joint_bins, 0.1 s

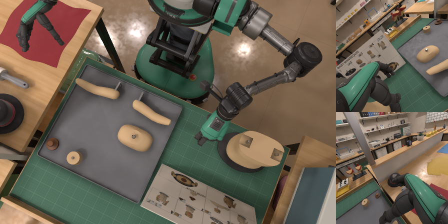R joints 131 85 -81 129 70 -84 114, 499 -297 360, 60 43 -67, 57 -82 -1, 96, tips 15 -12 123, 21 106 124, 4 106 125, -13 107 122, -28 104 102. L joints 91 79 -57 117 83 -79 33, 503 296 217, -3 -8 -100, -99 10 2, 54, tips 15 -13 125, 24 -82 126, 6 -82 125, -10 -40 66, -21 -39 59. Torso joints 179. Base. Camera 683 234 1187, -18 -8 -98, -42 91 0

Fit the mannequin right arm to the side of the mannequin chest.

128 128 128 128 128 128 128 255 128 128 128 128 128 128 128 128 128 128 128 128 128 128 128 129 118 121 134 114 126 139 149 128 128 128 128 128 128 128 128 128 128 128 128 128 128 128 128 128 128 128
